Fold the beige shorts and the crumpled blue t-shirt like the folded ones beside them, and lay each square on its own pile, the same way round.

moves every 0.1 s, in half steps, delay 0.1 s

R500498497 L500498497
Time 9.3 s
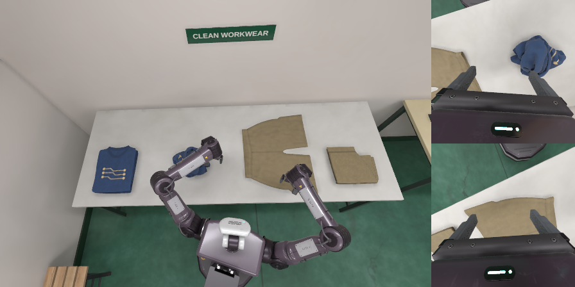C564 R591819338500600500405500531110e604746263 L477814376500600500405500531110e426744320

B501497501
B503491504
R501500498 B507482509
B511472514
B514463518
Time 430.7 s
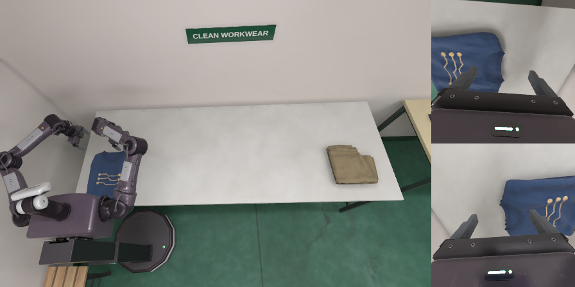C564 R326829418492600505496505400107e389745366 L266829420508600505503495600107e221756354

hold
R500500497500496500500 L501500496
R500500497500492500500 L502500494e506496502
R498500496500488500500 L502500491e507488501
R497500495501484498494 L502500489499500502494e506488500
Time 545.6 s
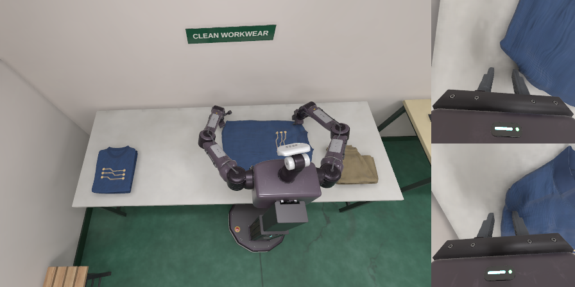C564 R634884481493597524499524403036e660785400 L492885480506597524536520409036e472787396

R500498497
hold
hold
R499498504504500498500 L500498506504500501500
R500498513508500499500 L501496514507500501500
R500498518510500501500 L500496521508500499500
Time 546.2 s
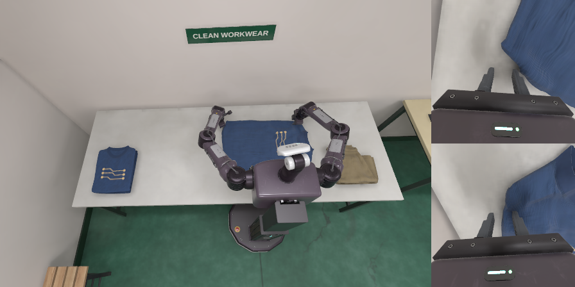C564 R633884483494596526499526403036e660785400 L492884481506596526536522410036e472787396

R500496524510502501503 L499496526510498501503
R499496528513502500500 L501496527513498500500
R501496527516500500504 L499494528514500499504
R503494518514500499500 L497492521514498499500
R504488511513502500500 L500486513513494498504
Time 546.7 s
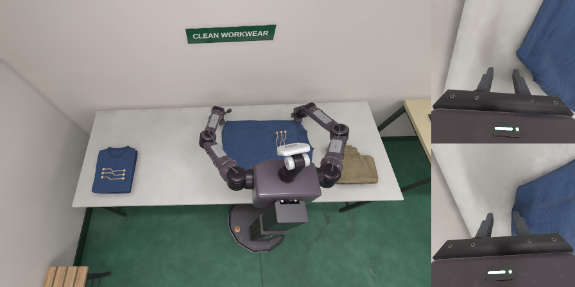C564 R634884490494593537498537407040e659786400 L492884489506593536537532413040e473788396

R503474503 L497474503510488495500
R504460495503500500504 L497458495504482493500
R504444493 L495444490498478490500
R506438490 L494438489498476490504
R506448490 L496450489498476490500
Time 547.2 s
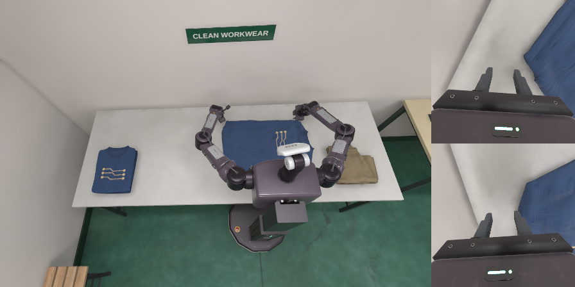C564 R635874491494591541498541409044e665783397 L491874490506591541553532421047e467786393

R506462487497500500503 L498464487496472489500
R506474487496500499500 L499474486495470488500
R506480487496500499500 L502480486494468489500
R507482482496500499500 L502482483494466489500
R508484481496500499500e500484500 L503482481494466489503
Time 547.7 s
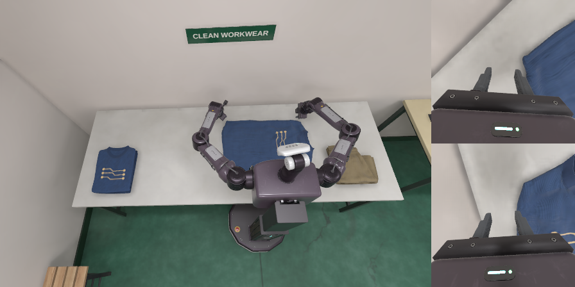C564 R636865488494592539498539408047e668778395 L490865487504592539576522439047e464783391

R510486479494500500500 L501486480494466489500
R508486478493498499504 L503488479494466489504
R508488478494498498500 L501488477494466489500
R508488478496500499505 L503488479495468490505
R508488478496500499500 L504490477495468490500
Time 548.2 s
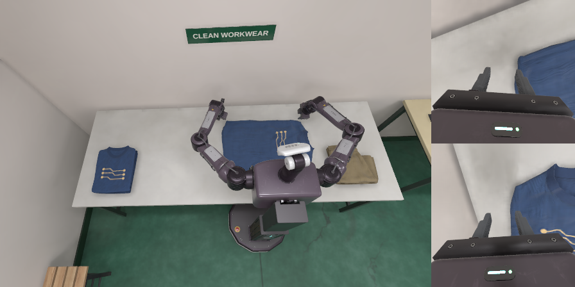C564 R639862482495594534499534406052e671774393 L491861482502594534594510467052e463783389

R508490478494500498500 L504490477494466489500
R508492478496500499500 L503490479494466489500
R510492479494500500500 L503492479494466489503
R508492481494500500500 L504492480494466489500
R508492481494500498503 L506492481494468489500
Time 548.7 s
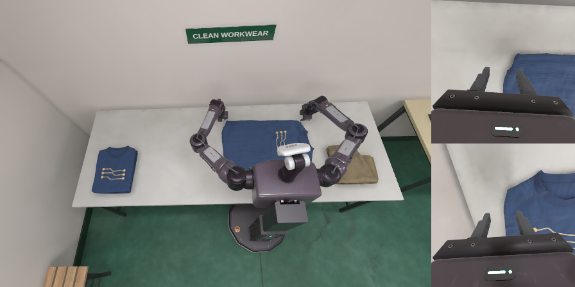C564 R641859477496596529499529404052e673773391 L492859476501596529600499498055e462783388

R508492481494500498500 L506494481494468489500
R507494482496500499500 L504494483494466489500
R506496484496500499500 L505494485495466490500
R506494487496500499500 L505494485495466493500
R506494487496500499500 L503494487495466493500e508488509
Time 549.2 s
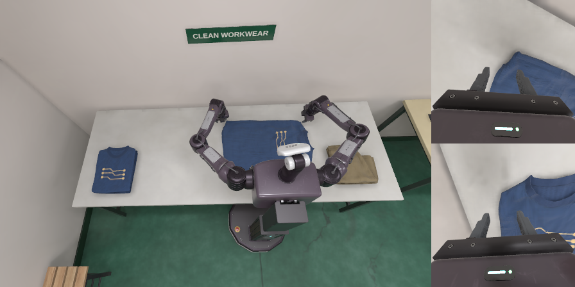C564 R643858473497597524500524403055e674771390 L493858472502597524595490531055e462784388

R506494487496500499500 L503496487495464496500e509484511
R506494487496500499500 L505494488495464496500e512486513
R506494487496500499500 L506494487497466495500e509486511
R506496487496498499500 L505494488497466495500e509478511
R506496487496498499500 L505494488495464493500e512480513
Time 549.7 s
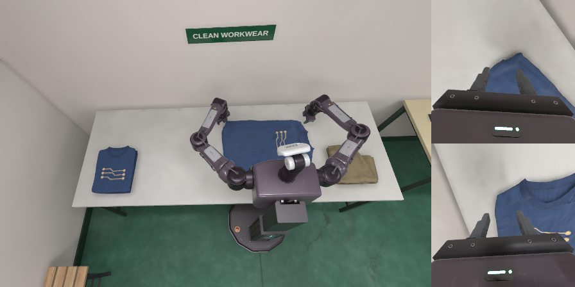C564 R645857470498598520500520402055e675771390 L494857469500598520578488561055e462781389

R508496488496500499500 L505496488494464495500e515486513
R506496490496502499500 L506496487495464496500e514482512
R505496491496500499500 L508496488497466495500e511476512
R505496488496500499500 L506496490497466495500e512478510
R505496488496500499500 L505496488495466496500e514490512
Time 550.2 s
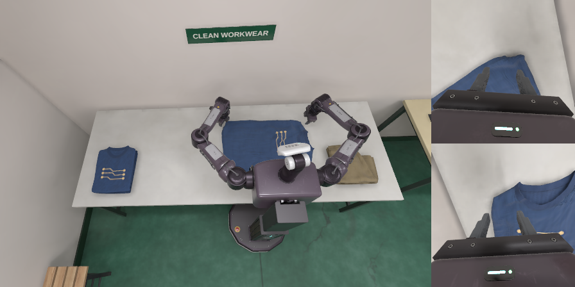C564 R647856468499599516501516401055e675770390 L496856467499599515552488584055e464775391

R505496491496500499500 L506496490495466496500e514494512
R505498491496500499500e489500509 L508498491497468495500e515490510
R504496493 L507496492497470495500e515484510
R504496493497500500500 L505496491495474496500e516484512
R504498493 L504498493497476497500e515488510
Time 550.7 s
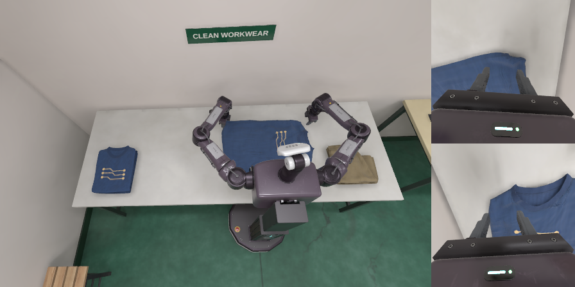C564 R648856466500599513501513401055e674769390 L498856465499599511523490597055e466771392

R502498494498500499500 L504498495498478496500e513488509
R502500494497500497500 L505500494498482496500e513488509
R501498496 L504498495498484499500e513490509
R502498494497500500500 L502498494498486499500
L501498496498490499500
